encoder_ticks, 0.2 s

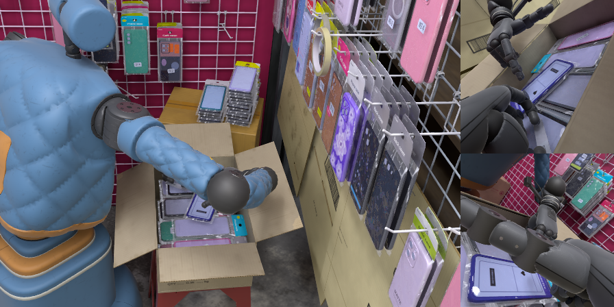R joints 98 91 -110 113 -38 48 80, 418 -336 602, 4 28 -96, 10 95 28, 44, tips 125 10 37, 29 101 125, 6 41 65, -13 37 59. L joints 59 4 -81 108 23 -65 24, 396 -177 561, 4 -13 -99, -35 93 -13, 17, tips 17 -23 108, 26 -69 109, 6 -44 75, -13 -40 67. Torso joints 93. Camera -500 -1155 1684, 61 52 -60, 68 -73 6
3167,3084,796,3333,1613,2596,2956,44,125,10,37,29,101,125,6,41,65,-13,37,59,2719,2092,1127,3276,2310,1309,2321,17,17,-23,108,26,-69,109,6,-44,75,-13,-40,67,93

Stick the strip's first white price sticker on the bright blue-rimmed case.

3167,3084,796,3333,1613,2596,2956,44,125,10,37,29,100,125,6,41,65,-13,37,59,2715,2101,1124,3276,2307,1337,2310,17,17,-23,108,26,-68,109,6,-44,74,-13,-40,67,93
